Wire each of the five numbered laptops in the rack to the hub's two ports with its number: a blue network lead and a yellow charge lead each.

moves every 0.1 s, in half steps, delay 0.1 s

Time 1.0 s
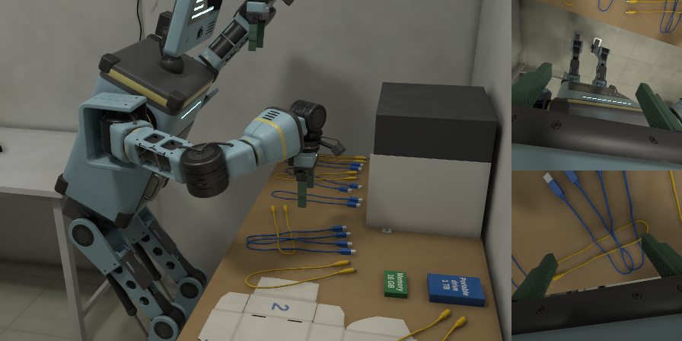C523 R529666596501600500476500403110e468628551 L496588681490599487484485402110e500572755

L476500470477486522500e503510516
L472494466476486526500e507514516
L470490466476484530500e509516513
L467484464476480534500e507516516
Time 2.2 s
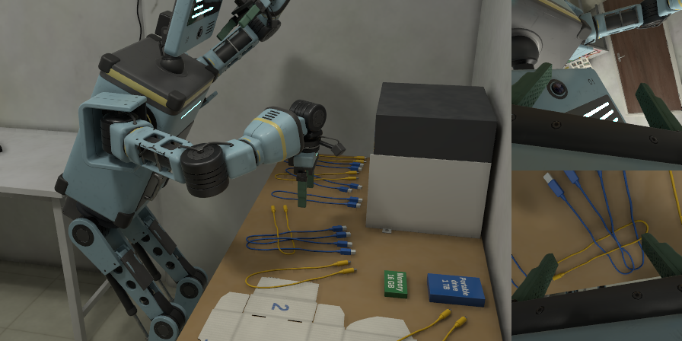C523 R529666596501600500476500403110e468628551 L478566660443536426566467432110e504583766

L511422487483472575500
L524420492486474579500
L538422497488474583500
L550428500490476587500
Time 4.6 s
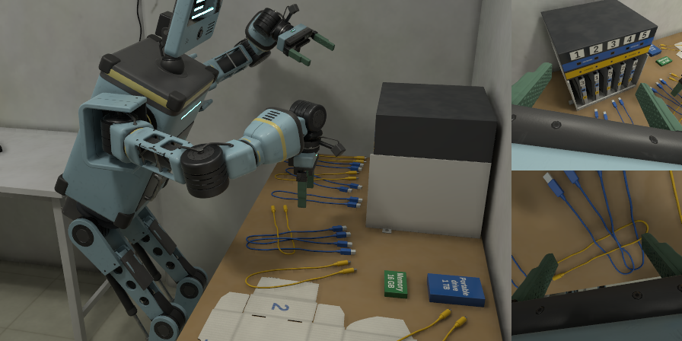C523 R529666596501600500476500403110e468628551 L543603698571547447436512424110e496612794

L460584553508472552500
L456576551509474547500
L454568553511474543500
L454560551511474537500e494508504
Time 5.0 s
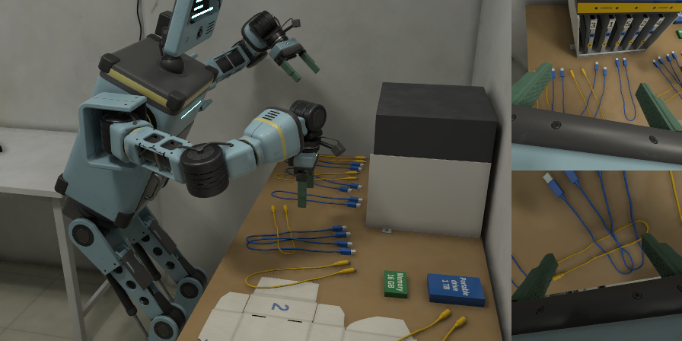C523 R529666596501600500476500403110e468628551 L535617708561569462448499414110e493613797

L455552547512476533500
L457544545512478529500
L459534543512482525500
L463530539512484523500
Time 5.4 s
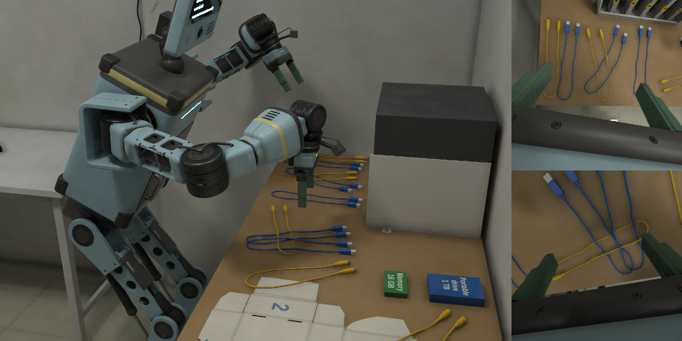C523 R529666596501600500476500403110e468628551 L525628719548585479465496406110e491614799

L468524534509486519500
L474520528509488515500
L478514524509490511500
L481510517507492510500
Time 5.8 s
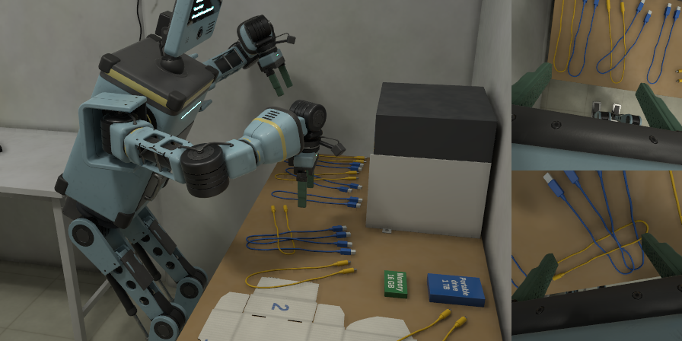C523 R529666596501600500476500403110e468628551 L520632725540591488474499404110e490615800

L487508511504494506500e504506498
L494504506
hold
hold
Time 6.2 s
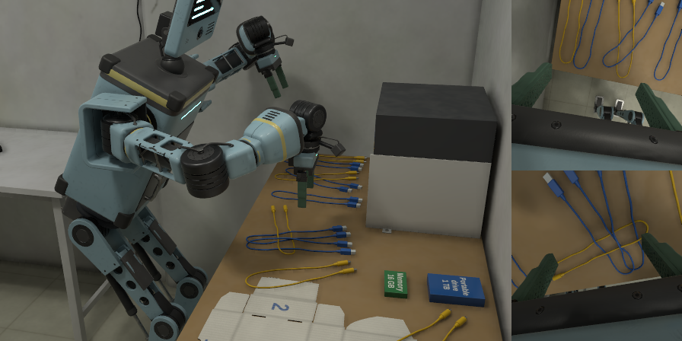C523 R529666596501600500476500403110e468628551 L518632726538592490475500403110e490616800

L500500500
hold
R500498500 L500498500
R500488500e498494502 L500490500e508500495
R500470500500500498500e498482504 L498472500e511492491
R502454500e496468506 L498458500e511482489
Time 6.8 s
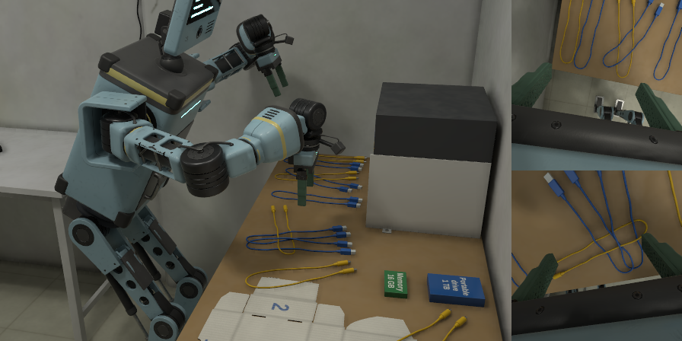C523 R529661596501600500476500403110e468626551 L518628726539592490475500403110e491615799

R500444500500500498500e497462508 L498446500500500498500e513476487
R500448500e495456508 L498450500e505470490
R498460500e493460509 L498462500e500470494
R500462500e493458511 L498464500e496468496
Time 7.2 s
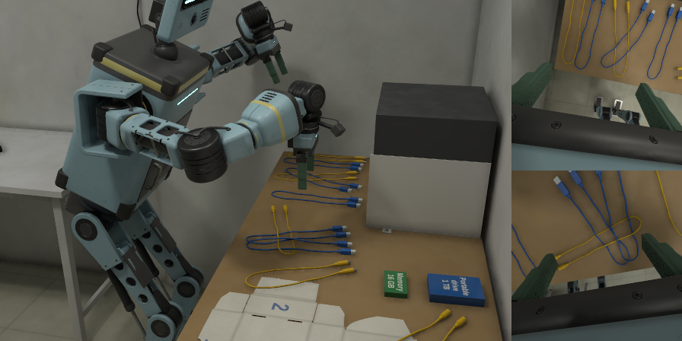C523 R529652596502600499476500403110e467618553 L518619726540591490475500403110e492609797

R500460500e491456511 L500462500e494466496
R500462500e489454513 L500460500e492466497
R500462500e487452515 L500462500e490466497
R500464500e485452517 L500464500e488468495
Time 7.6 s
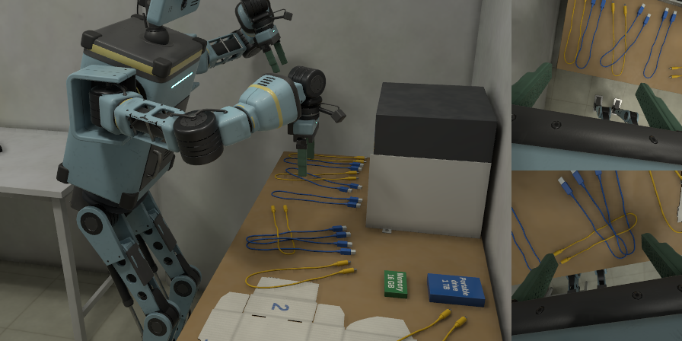C523 R529642596502600500476500403110e465607556 L518610726540591490475500403110e491601796

R500480500e485460521 L502476500500500502500e486476495
R500500500500500502500e487474519 L504494500500500504500e488488495
R500512500500500504500 L506506498e496502494
L504508498
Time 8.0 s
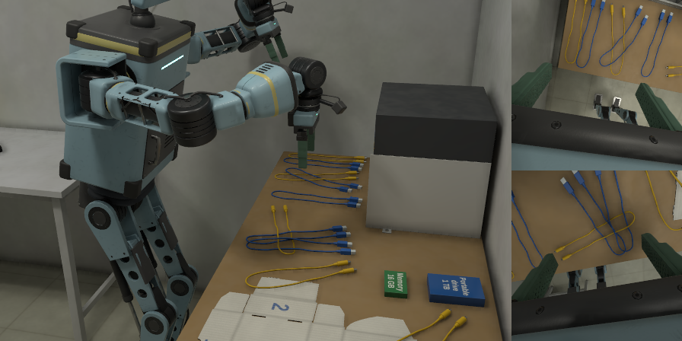C523 R529642596500600500476500403110e462602560 L519608726538592490475500403110e488599795

R502500500
R500492500
hold
R488488497500500496500 L495494486500502498500e509490491
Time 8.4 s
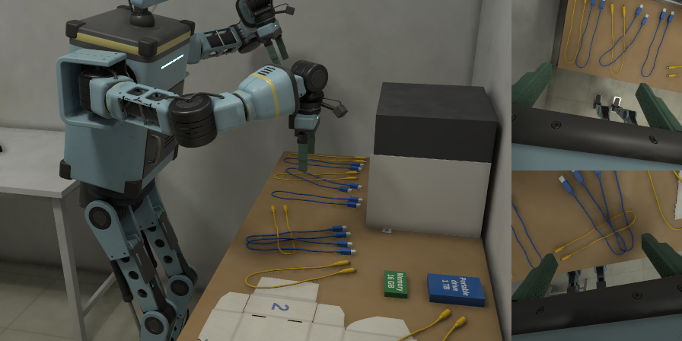C523 R528641596500600500476500403110e462602559 L518607726538592490475500403110e489599795

R467474488497500492500 L493490456500504496500e522474476
R444458478497500486500 L487484425500508494500e535458459
R428440473497500480500 L481476403497512492500e538440445
R420444472495500480500 L481480395497514492500e538434439
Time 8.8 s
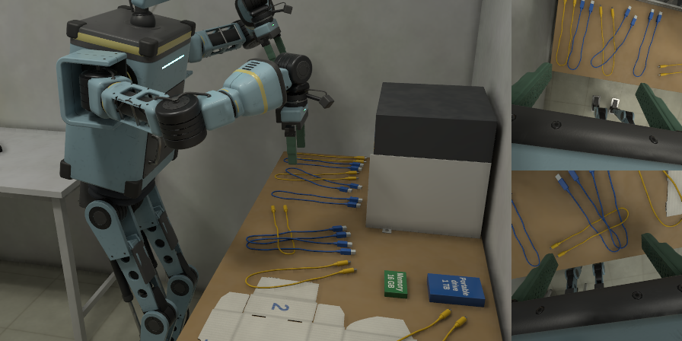C523 R518633592510599498476500403110e453600550 L516605712541590487470500405110e495591787

R418440474495500482500 L482478393497514490500e533426431
R418438474495500482500 L482478393497514490500e535440421
R420436472495500480500 L480476393495514490500e528446418
R418440472497500480500 L481480403495512492500e519450426
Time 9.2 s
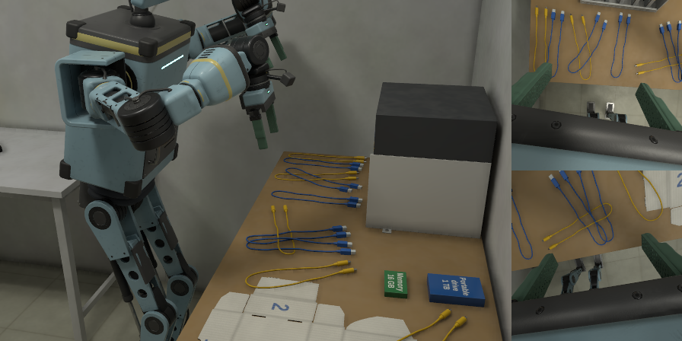C523 R501621586525597493476499403110e436595539 L512600689545587481460500408110e503577770

R418438472497500480500 L487484423497510492500e514462439
R426444475495500484500 L490490451498508494500
R440454480495500488500 L496496478
R463468489497500492500
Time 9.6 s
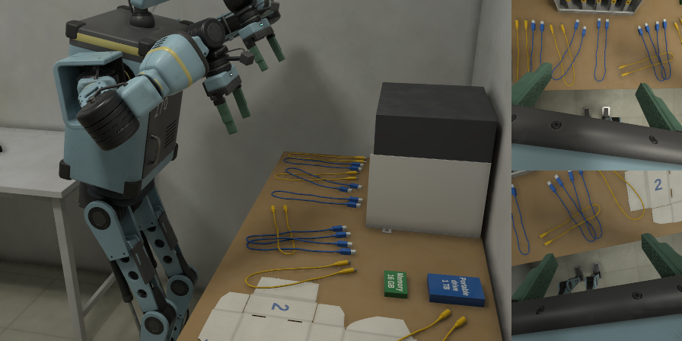C523 R485609581537592490476499403110e420592533 L510598677547585477455501411110e505572761

hold
R498498498
hold
hold
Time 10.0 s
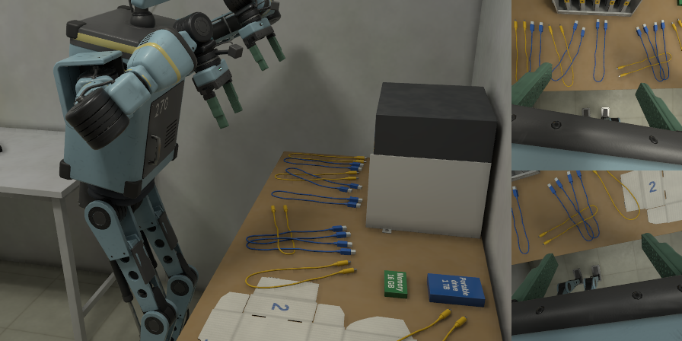C523 R483608580538592490476499403110e418592533 L510598677547585477455501411110e505572761

L503510508502510502460
L507524516506522504460
L510536523508530505460
L512542525509534507460
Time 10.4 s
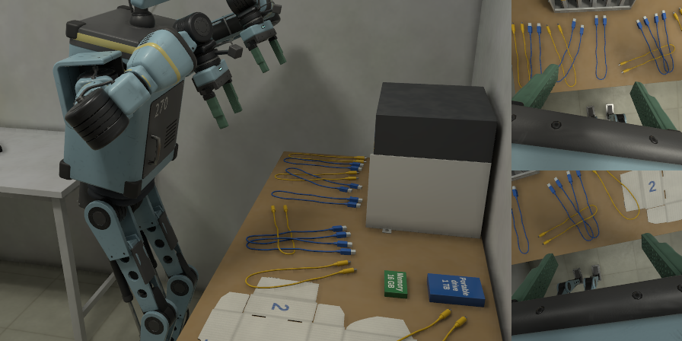C523 R483608580538592490476499403110e418592533 L511602680542587474444503417081e504577766

L512544525509538509460
L510544525509538507460
L510542527509538507471
L510544527509538507500
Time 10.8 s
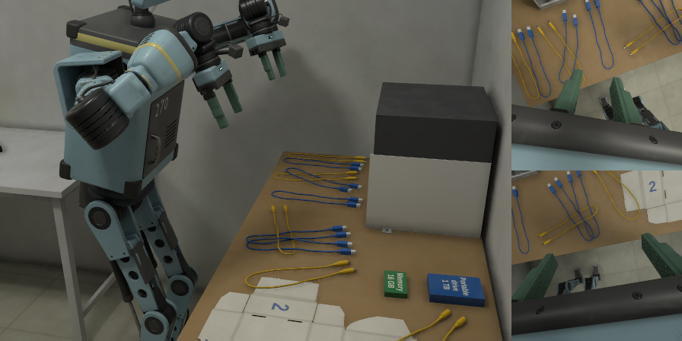C523 R483608580538592490476500403110e418592533 L514612686529591470423504436023e502586775

L512544527509536507500
L512544529509536507500
L510542529509538507500
L510542529510538505500
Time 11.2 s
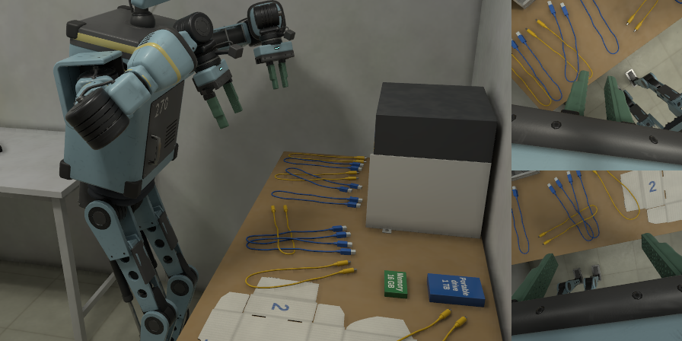C523 R483608580538592490476500403110e418592533 L516621692516594470408503460023e500593781

L510544527510538503500e489516517
L510544529510538503500
L510542529510538503500
L508546530512538501500
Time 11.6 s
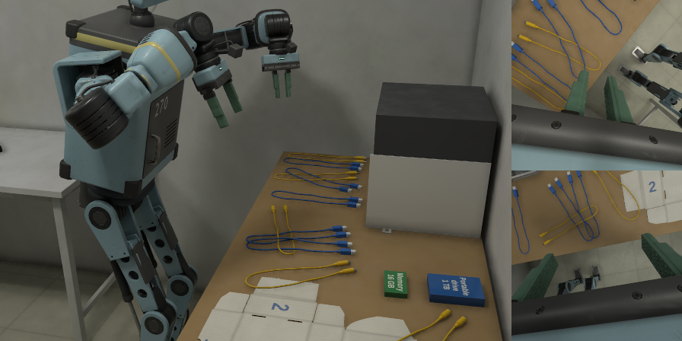C523 R483608580538592490476500403110e418592533 L518630698506596474401502487023e498597784

L508544528512536499500
L510542527510536497500
L510542529510538497500
L510544529512538497500
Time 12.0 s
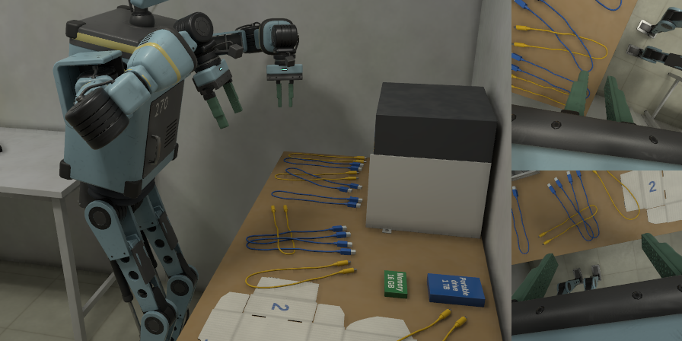C523 R483608580538592490476500403110e418592533 L520640704501598481401504515023e497601785

L510544529512536497500
L510544529512536497500
L510544529512538497500
L510542529512538497500
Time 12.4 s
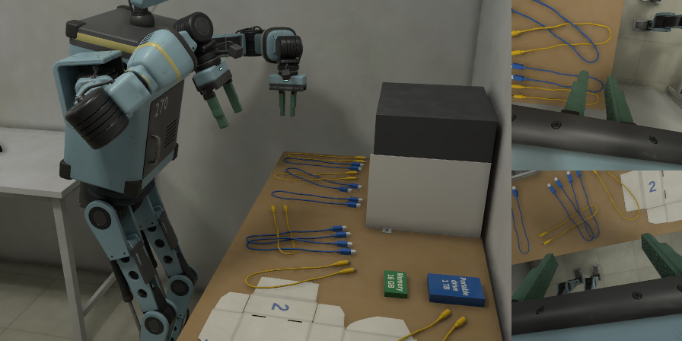C523 R483608580538592490476499403110e418592533 L523649710499600490409503542023e496604786

L510542529510536497500
L510542529510536497500
L510534525510530495500e496502504
L507526520508522497500
